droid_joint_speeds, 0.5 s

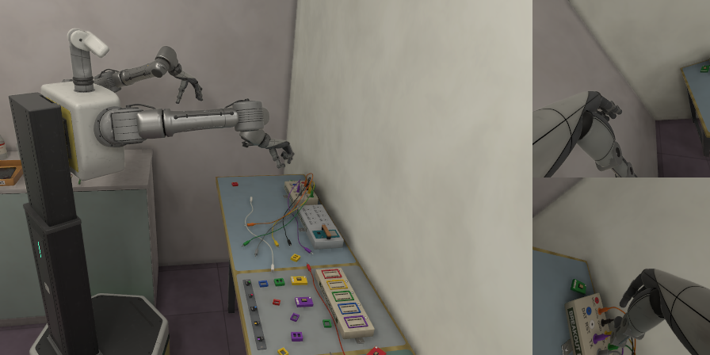R joints 85 52 -93 83 -144 65 -115, 786 -297 141, 22 -48 -85, 97 1 24, 9, tips 17 33 122, 18 69 124, 7 47 79, -11 44 70. L joints 63 60 -39 124 59 -97 66, 636 224 334, 0 0 -100, -100 0 0, 104, tips 9 10 133, 25 -112 135, 7 -113 135, -11 -113 131. Torso joints 747. Base. Camera -528 -1481 901, 64 64 -42, 72 -69 5

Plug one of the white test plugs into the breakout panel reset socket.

[-0.22, 0.39, 0.24, 0.63, 0.02, 0.14, 0.93, 0.91, 0.000, 0.000, 0.000, 0.000, 0.000, 0.000, -0.002, -0.001, 0.003, 0.000, 0.000, 0.000, 0.00, 0.00, 0.00, 0.00, 0.00, 0.00, 0.00, 0.00, 0.000, 0.000, 0.000, 0.000, 0.000, 0.000, 0.000, 0.000, 0.000, 0.000, 0.000, 0.000, 0.000, 0.000, 0.000, 0.000]
